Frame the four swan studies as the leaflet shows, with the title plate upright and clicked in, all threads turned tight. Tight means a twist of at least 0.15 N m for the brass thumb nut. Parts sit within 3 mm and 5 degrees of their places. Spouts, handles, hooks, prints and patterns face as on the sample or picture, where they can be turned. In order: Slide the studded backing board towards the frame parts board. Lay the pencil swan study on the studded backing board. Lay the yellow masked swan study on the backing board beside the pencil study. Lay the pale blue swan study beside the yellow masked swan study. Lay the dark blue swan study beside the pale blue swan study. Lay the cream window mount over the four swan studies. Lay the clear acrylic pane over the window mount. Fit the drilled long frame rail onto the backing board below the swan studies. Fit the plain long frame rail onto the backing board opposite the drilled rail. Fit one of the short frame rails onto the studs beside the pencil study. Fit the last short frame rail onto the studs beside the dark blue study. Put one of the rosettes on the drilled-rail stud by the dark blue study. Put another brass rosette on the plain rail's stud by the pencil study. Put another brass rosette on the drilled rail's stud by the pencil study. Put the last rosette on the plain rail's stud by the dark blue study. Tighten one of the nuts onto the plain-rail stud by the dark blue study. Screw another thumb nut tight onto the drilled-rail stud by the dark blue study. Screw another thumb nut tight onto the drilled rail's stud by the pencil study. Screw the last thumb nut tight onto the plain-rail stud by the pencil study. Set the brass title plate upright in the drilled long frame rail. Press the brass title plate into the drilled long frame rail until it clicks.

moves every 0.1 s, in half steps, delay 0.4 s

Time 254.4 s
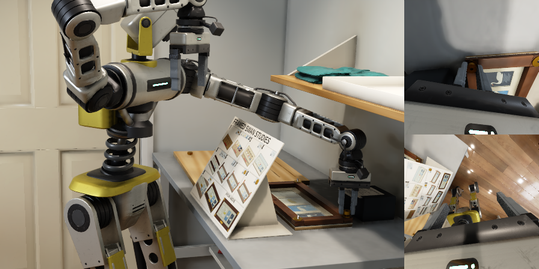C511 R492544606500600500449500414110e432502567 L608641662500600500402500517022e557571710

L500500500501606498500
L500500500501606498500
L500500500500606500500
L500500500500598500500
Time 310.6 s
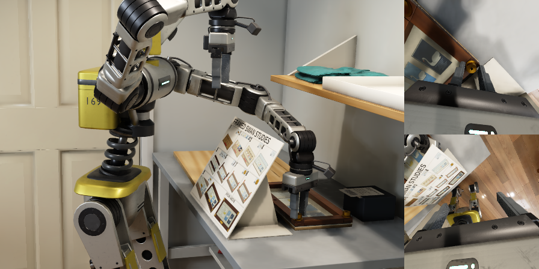C511 R512544623500600500477500403110e467502568 L571641653500600500436500423030e543566716

L500500500500402500500
L500500500500438500500
L500500500500478500500
hold
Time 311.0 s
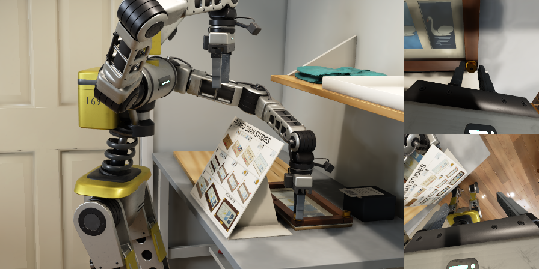C511 R512544623500600500477500403110e467502568 L571641653500600500509500400030e543566716

hold
L500500500500544500481
L500500500500588500500
L500500500500604500500
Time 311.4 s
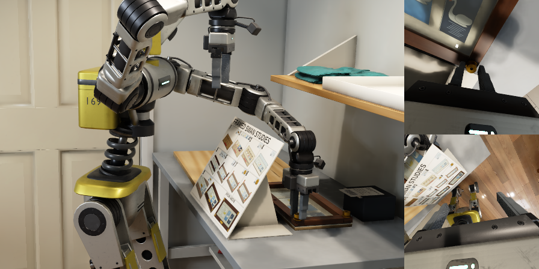C511 R512544623500600500477500403110e467502568 L571641653500600500545500410030e543567716

L500500500500604500500
L500500500500606500500
L500500500500606500500
L500500500500604500500
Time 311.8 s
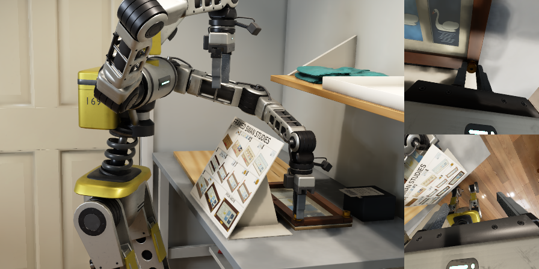C511 R512544623500600500477500403110e467502568 L571641653500600500505500400021e543567716

L500500500500604500500
L500500500500606500500
L500500500500606500500
L500500500500606500500
